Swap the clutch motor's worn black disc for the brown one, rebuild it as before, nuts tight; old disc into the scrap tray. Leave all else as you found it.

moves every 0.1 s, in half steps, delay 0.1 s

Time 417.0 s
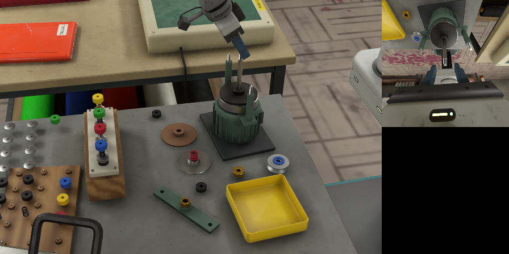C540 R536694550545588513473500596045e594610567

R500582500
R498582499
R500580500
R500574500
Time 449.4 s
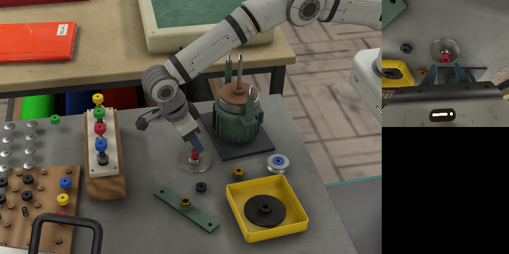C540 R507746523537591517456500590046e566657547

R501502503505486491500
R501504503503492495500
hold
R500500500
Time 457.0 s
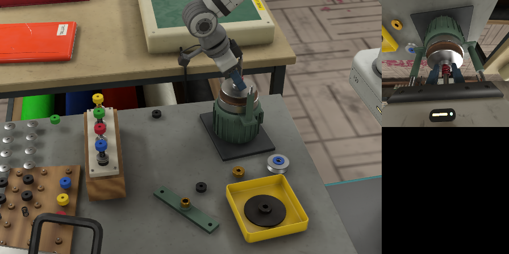C540 R536718550545588513473500596032e586618564

hold
R502500501500500500510
R500498500500500500513
hold
hold
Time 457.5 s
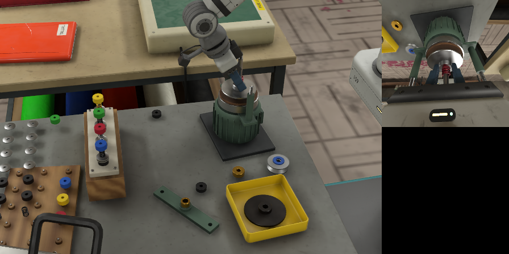C540 R536718550545588512474500596033e586618565

hold
R502496501
R502486501
R500470500
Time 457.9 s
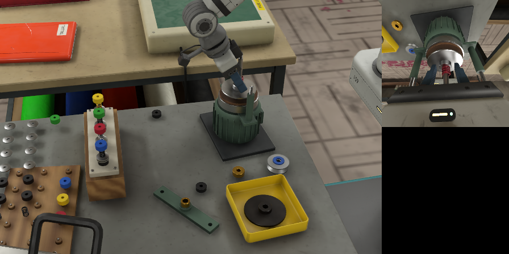C540 R536718550545588512474500596045e586618565

R500442500
R500420500500498500500
R497426496
R489452490499492502503
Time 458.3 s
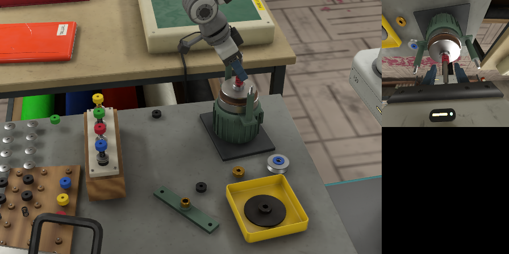C540 R536707550545588513473500596045e590614566

R468486475497476505500
R446512456495456509500
R430536435494434512500
R422552420490420515500
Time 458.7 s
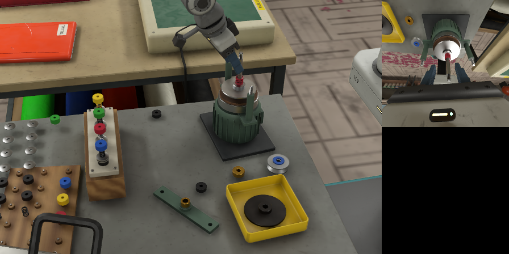C540 R529702545539590518457501590048e589616562

R425558410486412515500
R429562405484410514500
R438564401480410512500
R445566397479412510500
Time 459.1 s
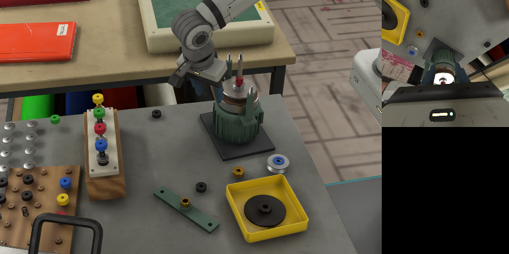C540 R513714527515595527412501548048e583626549

R453566395478412504500
R459570391478410500500
R469572390479410498500
R475570391479412496500
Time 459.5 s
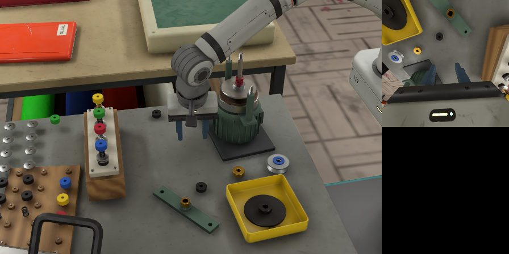C540 R503728505499599516401501485048e579638540

R485568398480420494500
R492566410484434492500
R498554438489458495500
R499538466495478497500
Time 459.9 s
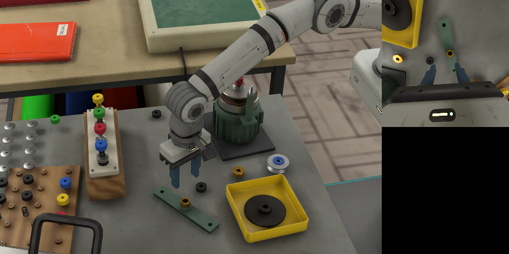C540 R500742483499600502425501433048e575656531

R501516489
hold
hold
R500510500
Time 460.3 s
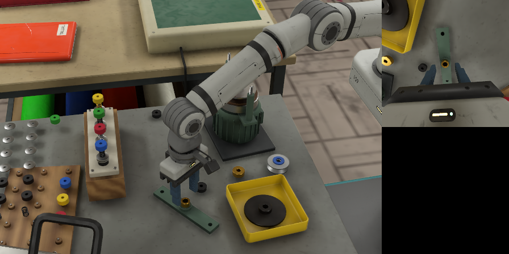C540 R500748479500600500432500426048e574662529

R500522500
R500540500
R501548503
R501544503
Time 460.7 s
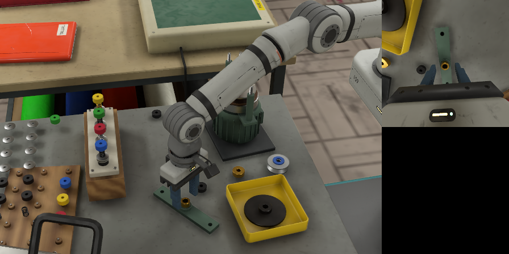C540 R500752479500600500432500426048e573664529

R500528500
R500512500
R500502500
hold
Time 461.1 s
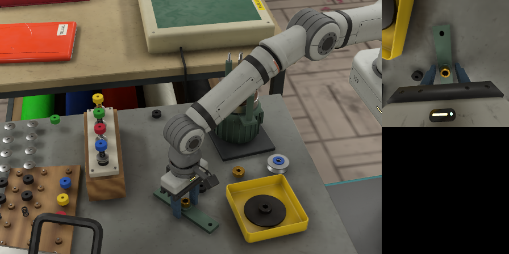C540 R500759479500600500432500427048e572668528

R500500500500498500460
R500500500500498500460
R500500500500500500460
R500498500500500500460
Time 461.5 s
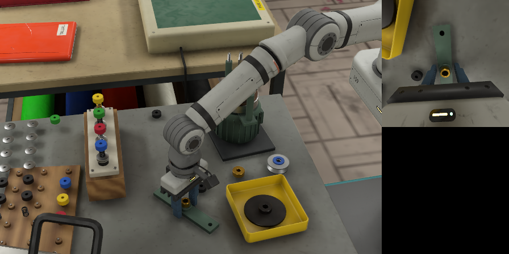C540 R500759479500600500433500426040e572668528

R502498501500500500465
hold
hold
hold
R500490500
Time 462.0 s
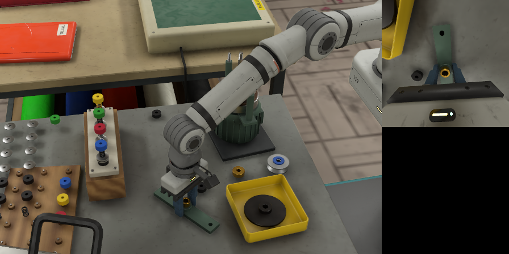C540 R500759479500600500433500426034e572668528

R500480500
R500462500
R503448504500502500500
R507430513500504500500
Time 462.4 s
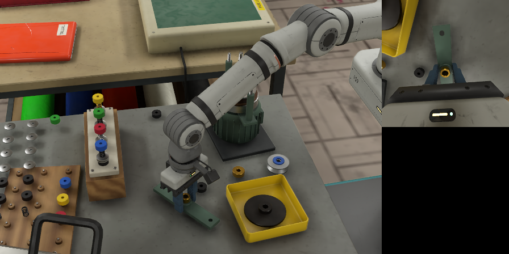C540 R500754479500600500433500426034e573666529

R510418521500506500500
R516416531500508500500
R519420537500510500500
R523424543500512500500
